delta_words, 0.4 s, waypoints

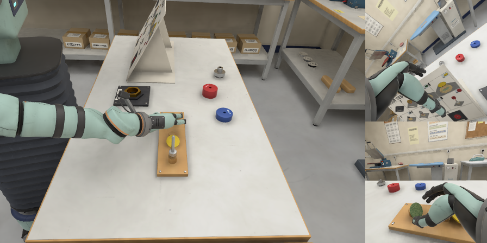R -14 482 588, 18 61 77, 98 -14 -12, 46, tips 13 10 105, 20 69 106, 5 69 105. L -132 193 897, 0 100 0, -96 0 -29, 81, tips 13 10 103, 18 -89 104, 3 -90 105. Base. Camera 525, 3 64 77, 100 -5 0

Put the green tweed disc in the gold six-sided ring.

R right 3 down 12 away 16 tipaway 0 close 1t500501500i500500500m500499500 L right 0 tipaway 0 B500500500
